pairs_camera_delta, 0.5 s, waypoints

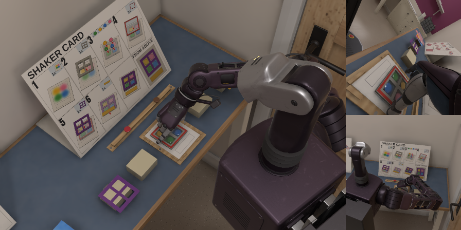R -10 44 1335, -19 43 88, -61 65 -45, 61, tips 12 -11 103, 12 89 104, 5 37 62, -8 35 54, -18 33 49. Base. Camera 1150, 0 -57 -82

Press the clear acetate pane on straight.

position x=+0 y=-2 z=-2 rotation rx=-1.1 ry=+1.6 rz=-1.1 grip=-4 thumb thumb_x=+0 thumb_y=+6 thumb_z=+1 index index_x=+0 index_y=-5 index_z=+0 middle middle_x=+0 middle_y=+0 middle_z=+0 ring ring_x=+0 ring_y=-1 ring_z=+2 little little_x=+0 little_y=+0 little_z=+1
